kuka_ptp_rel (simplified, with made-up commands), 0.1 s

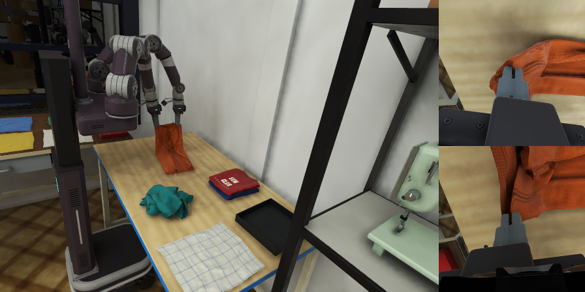R joints -54 28 51 71 -24 24 78, 342 138 159, 21 0 -98, -4 -100 -1, 3. L joints -11 38 31 84 0 26 -5, 468 113 161, 1 0 -100, -28 -96 0, 2. Torso joints 841. Base. Camera -220 -1237 711, 56 72 -41, 82 -57 11

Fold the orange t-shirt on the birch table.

R: PTP_REL {A1 0.55, A2 -2.33, A3 0.92, A4 1.87, A5 -0.52, A6 -0.47, A7 0.59}
R: GRIP(0.3)
L: PTP_REL {A1 -1.15, A2 -0.81, A3 -0.21, A4 0.39, A5 -0.14, A6 0.65, A7 1.74}
L: GRIP(0.7)
